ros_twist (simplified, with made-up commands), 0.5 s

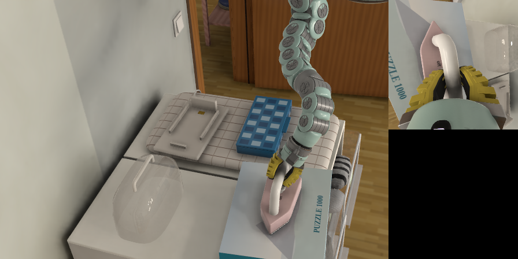R 530 307 207, 54 -7 -84, 62 -64 45, 22. Camera 1145 1253 1329, -29 -71 -64, -89 45 -10

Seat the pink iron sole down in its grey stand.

twist: {linear: {x: 0.020, y: -0.038, z: 0.064}, angular: {x: -0.01, y: -0.01, z: 0.02}}
gripper: {position: 0.002}
